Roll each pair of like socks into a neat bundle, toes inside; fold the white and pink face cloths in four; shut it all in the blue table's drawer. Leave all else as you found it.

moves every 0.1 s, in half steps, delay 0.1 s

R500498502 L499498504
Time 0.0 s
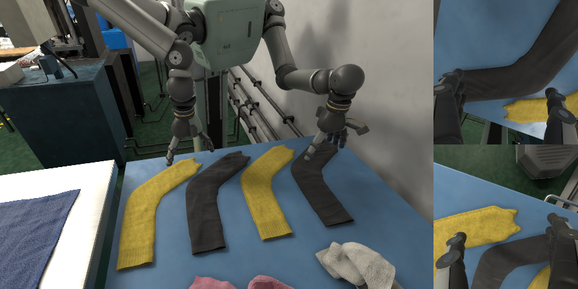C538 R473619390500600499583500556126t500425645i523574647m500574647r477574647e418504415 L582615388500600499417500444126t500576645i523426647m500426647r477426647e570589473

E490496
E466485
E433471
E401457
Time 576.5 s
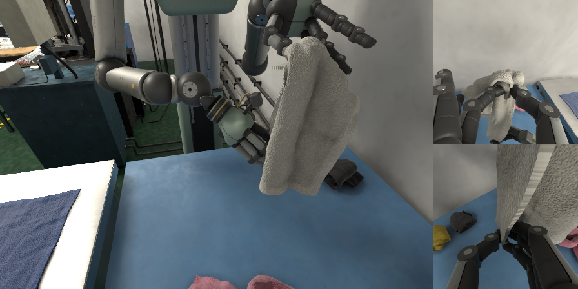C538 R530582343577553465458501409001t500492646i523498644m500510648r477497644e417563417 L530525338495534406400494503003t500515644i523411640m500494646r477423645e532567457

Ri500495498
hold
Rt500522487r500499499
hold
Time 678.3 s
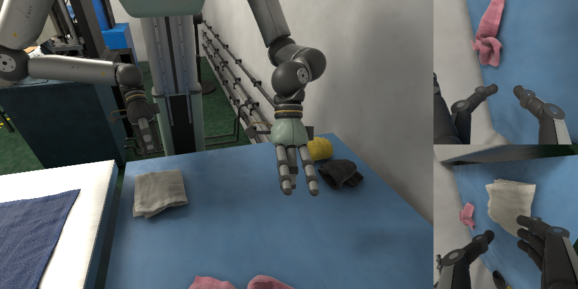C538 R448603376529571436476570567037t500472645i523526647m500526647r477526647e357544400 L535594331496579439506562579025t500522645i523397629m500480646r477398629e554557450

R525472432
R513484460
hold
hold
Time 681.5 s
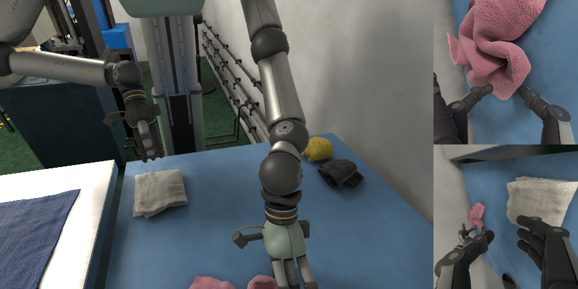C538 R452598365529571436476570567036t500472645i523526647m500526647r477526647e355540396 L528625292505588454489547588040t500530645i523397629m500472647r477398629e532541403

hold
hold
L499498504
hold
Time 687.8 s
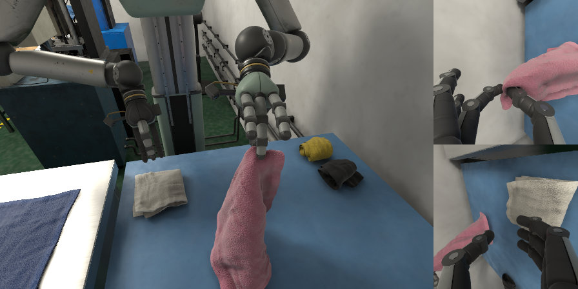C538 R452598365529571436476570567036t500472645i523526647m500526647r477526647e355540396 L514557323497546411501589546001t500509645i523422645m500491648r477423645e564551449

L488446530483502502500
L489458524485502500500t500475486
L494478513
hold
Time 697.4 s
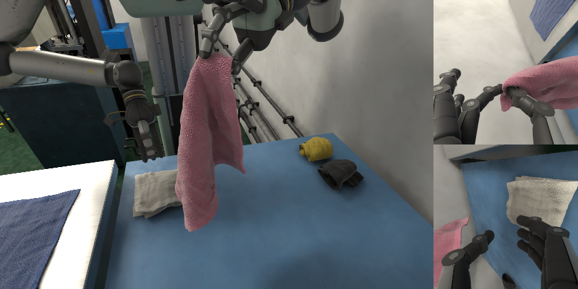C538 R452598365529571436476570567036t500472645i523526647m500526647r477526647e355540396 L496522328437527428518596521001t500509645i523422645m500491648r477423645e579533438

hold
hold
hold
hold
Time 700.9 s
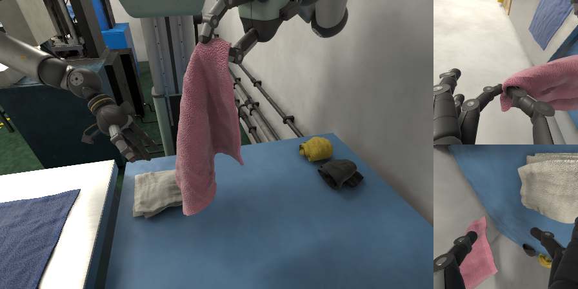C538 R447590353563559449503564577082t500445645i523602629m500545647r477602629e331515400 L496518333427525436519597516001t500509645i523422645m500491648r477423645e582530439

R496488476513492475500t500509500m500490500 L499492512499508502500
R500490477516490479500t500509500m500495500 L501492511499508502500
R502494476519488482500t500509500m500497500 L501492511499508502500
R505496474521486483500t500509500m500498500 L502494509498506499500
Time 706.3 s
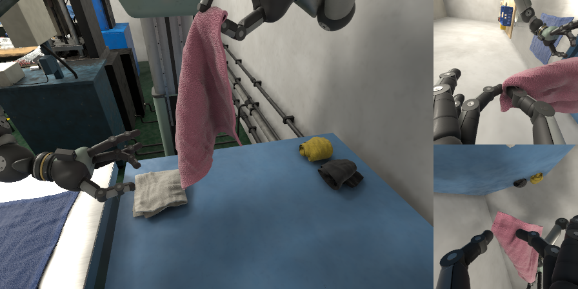C538 R450585333598518501503476597035t500471644i523599632m500524645r477601630e343524391 L496510341415521452518598510001t500509645i523422645m500491648r477423645e585525438

R496494515531520494500i500504496m500505501 L501486502
R496494515531520494500i500502498 L499486502
R495492517531520492500t500498500e483506531 L499486502
R495492517531520492500 L499486504
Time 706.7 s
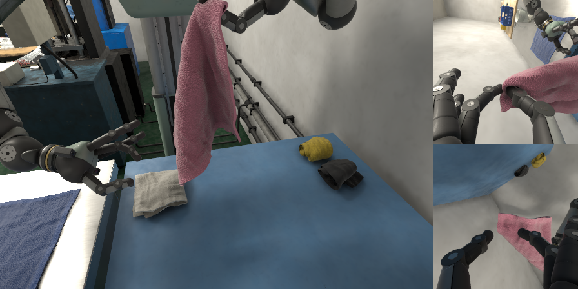C538 R449584336598514490516454587041t500470645i523598633m500528647r477603629e339526399 L496508340415521452518598510001t500509645i523422645m500491648r477423645e585524437

R498492516531520492500i500505496 L499486504
R496494515531520492500 L501486502
R496492515531520494500 L501486502
R497492518531518494500 L499486502
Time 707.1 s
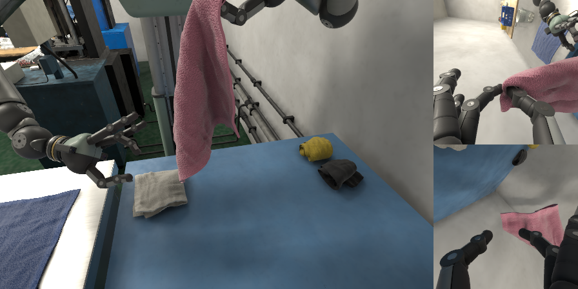C538 R448582339597512478525433570042t500469645i523600631m500529647r477603629e335527406 L496505340415521452518598510001t500509645i523422645m500491648r477423645e586523436

R498492516531518492500i500502498 L499486502
R496494515530518489500 L499486504
R498494514529516485500 L499486504
R503494511526512480500i500502498 L501486502
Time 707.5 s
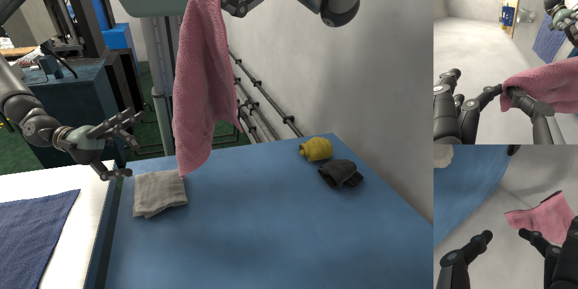C538 R448581342594512468528418549042t500469645i523601631m500529647r477603629e333528411 L496502340415521452518598510001t500509645i523422645m500491648r477423645e586522435

R506496510525512476500i500503497 L501486502
R504496509526512474500 L499488502
R503498511525510476500 L499488504
R503496511525510476500 L499486504
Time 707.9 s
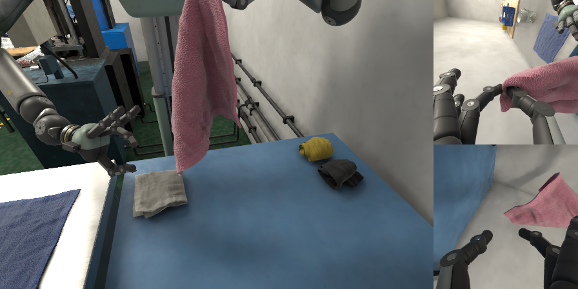C538 R448580343592503461515406529042t500469645i523601631m500529647r477603629e335533416 L496500340415521452518598510001t500509645i523422645m500491648r477423645e586521434

R503496511526512474500 L501486502
R504496509525512476500 L499488502
R504496509525510476500 L499488504
R504496509525510476500e511522520 L499486504
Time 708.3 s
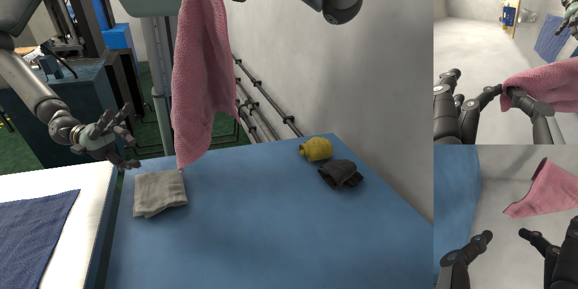C538 R449580345589495454499400509042t500469645i523601631m500529647r477603629e337538422 L496497340415521452518598510001t500509645i523422645m500491648r477423645e586520433

R503498511527512476500 L501486502
R503496511525512476500 L499488502
R505494512525512476500 L499488504
R506494510525510476500 L499486504
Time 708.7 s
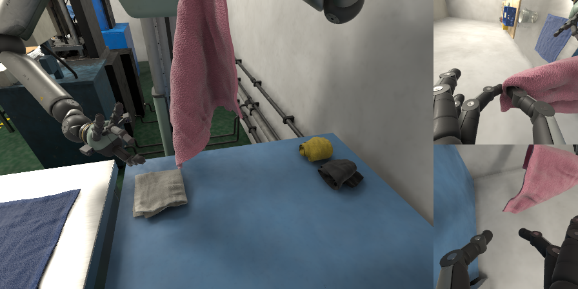C538 R450579347583489445481402490042t500469645i523601631m500529647r477603629e340543428 L496495340415521452518598510001t500509645i523422645m500491648r477423645e586519432

R504496509525510476500 L499486502
R503496511526512474500 L499488502
R503494511528512474500 L499488502
R506494510525510476500 L499486504
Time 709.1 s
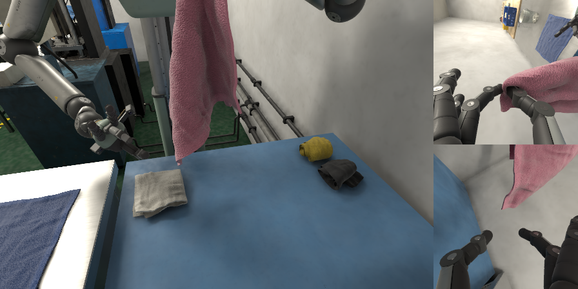C538 R451578348576486436462411474042t500469645i523601631m500529647r477603629e343547435 L496493340415521452518598510001t500509645i523422645m500491648r477423645e586518431

R513496506520506472500 L499488504
R518496501515504469500 L499490504
R523494498511502466500 L499492502
R527494499510500463500 L499492502
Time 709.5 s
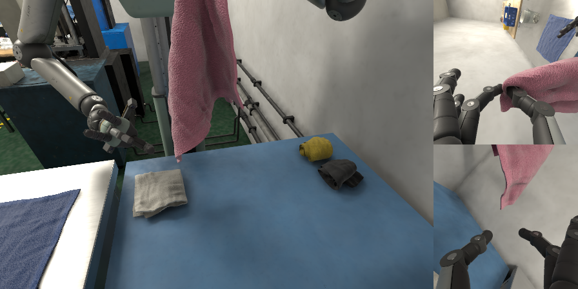C538 R454577349569480431442427464042t500469645i523601631m500529647r477603629e351554440 L496490341415521452518598510001t500509645i523422645m500491648r477423645e586517430

R527496499508500463500 L499492502
R525496499507500465500 L499490502
R525494499509500465500 L499490504
R525494499510500463500 L499490504
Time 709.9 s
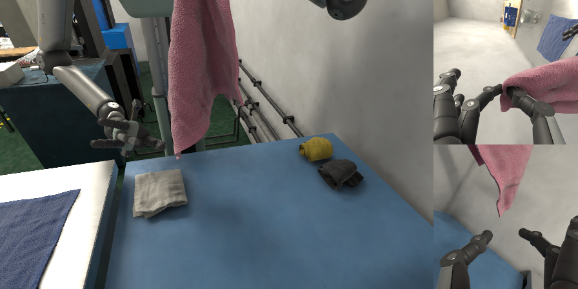C538 R460576348562467429425448459042t500469645i523601631m500529647r477603629e364561444 L496489340415521452518598510001t500509645i523422645m500491648r477423645e586517429

R525494499510500463500 L499490504
R527494499510500463500e566522510 L498490501
R527494499509500465500e568518510 L498492501
R527494499509500465500e573516514 L498492501
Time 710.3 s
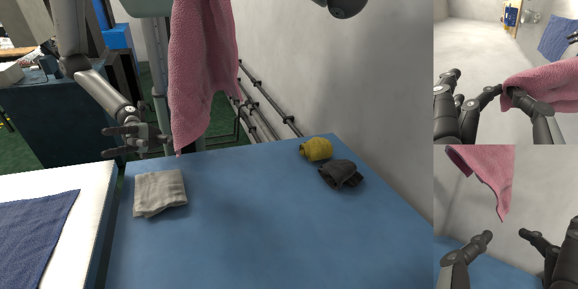C538 R466574347552457426414473456042t500469645i523601631m500529647r477603629e378565447 L496487340415521452518598510001t500509645i523422645m500491648r477423645e586516428

R525494499510500463500 L497490503
R523494498509500465500 L497490503
R515496500506500479500
hold
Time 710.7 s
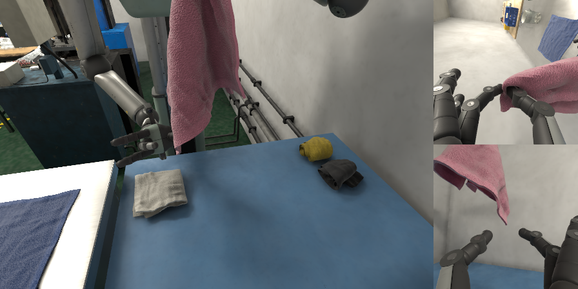C538 R472573346540450423411499454042t500469645i523601631m500529647r477603629e392567450 L497486340415521452518598510001t500509645i523422645m500491648r477423645e586515428

hold
hold
hold
hold
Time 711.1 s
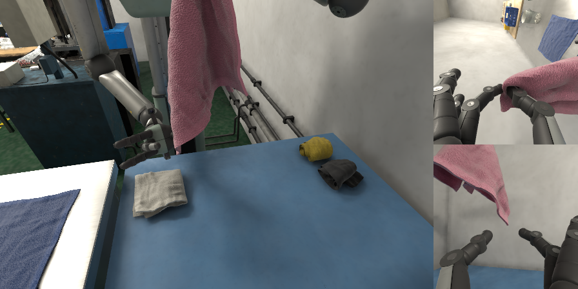C538 R472573346540450423411500454042t500469645i523601631m500529647r477603629e392567450 L496486340415521452518598510001t500509645i523422645m500491648r477423645e586515428

R498498501
L497498503
hold
hold
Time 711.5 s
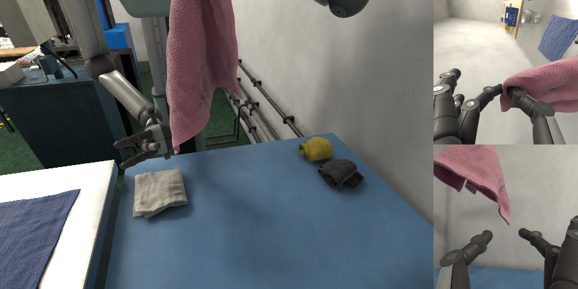C538 R472573346540450423411500454042t500469645i523601631m500529647r477603629e391567450 L496486340415521452518598510001t500509645i523422645m500491648r477423645e586515428

hold
hold
hold
hold
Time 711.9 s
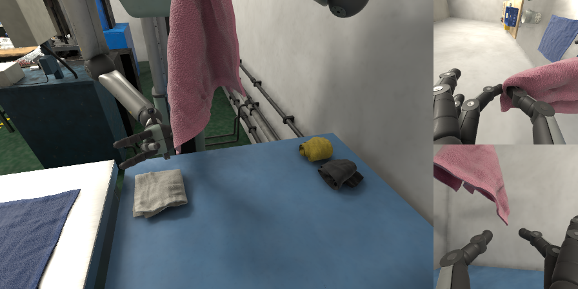C538 R472573346540450423411500454042t500469645i523601631m500529647r477603629e391567450 L496486340415521452518598510001t500509645i523422645m500491648r477423645e586515428

hold
hold
hold
hold
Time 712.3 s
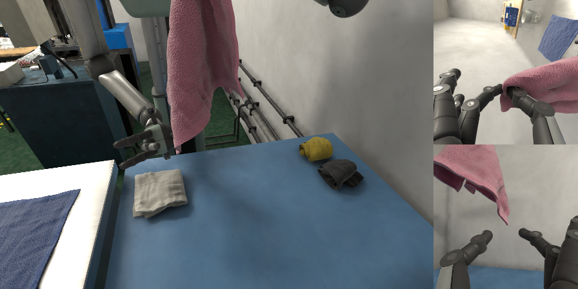C538 R472573346540450423411500454042t500469645i523601631m500529647r477603629e391567450 L496486340415521452518598510001t500509645i523422645m500491648r477423645e586515428

hold
hold
hold
hold
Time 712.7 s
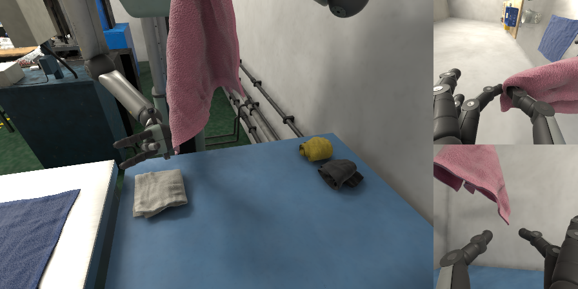C538 R472573346540450423411500454042t500469645i523601631m500529647r477603629e391567450 L496486340415521452518598510001t500509645i523422645m500491648r477423645e586515428

hold
hold
hold
hold
hold
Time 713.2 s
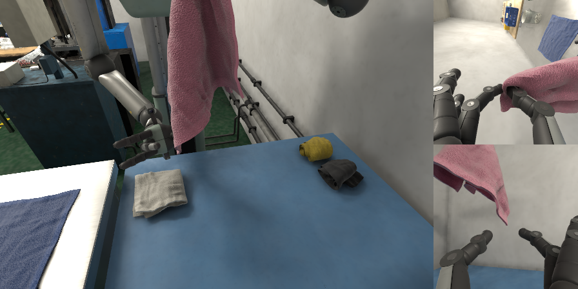C538 R472573346540450423411500454042t500469645i523601631m500529647r477603629e391567450 L496486340415521452518598510001t500509645i523422645m500491648r477423645e586515428

hold
hold
hold
R503490490498502499500t500503500i500502498m500497500
R507482481499504498500t500505500m500495500
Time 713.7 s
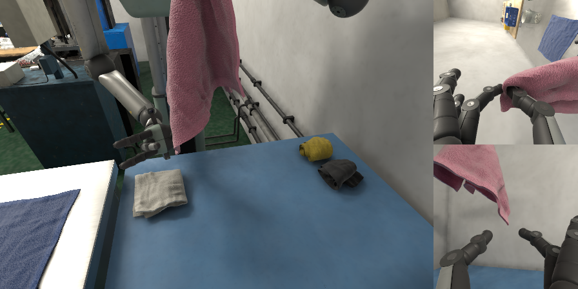C538 R472573345539450423411499455042t500469645i523601631m500529647r477603629e392567450 L496486341415521452518598510001t500509645i523422645m500491648r477423645e586515428

R511478476499504498500
R511480476498504499500t500501500m500499500
R511480476t500507498i500501499m500490497r500499501
R511480476498504499500t500501500i500503497m500499500r500500499
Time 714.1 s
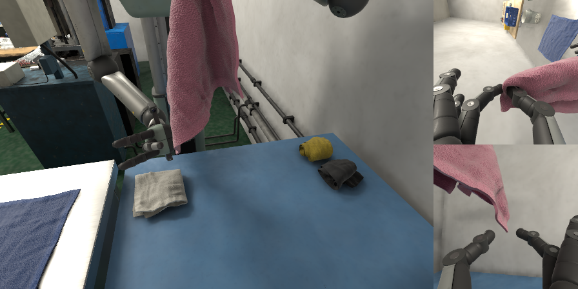C538 R475568340537449422410500457033t500474645i523600632m500524646r477603629e396568446 L496486340415521452518598510001t500509645i523422645m500491648r477423645e586515428

R511478476t500504499i500502498m500495499r500499500
R510480478498504499500t500509498i500500499m500488497r500497502
R510478478t500500501i500504496m500502501r500504497
R510480480499504498500i500503498r500504496
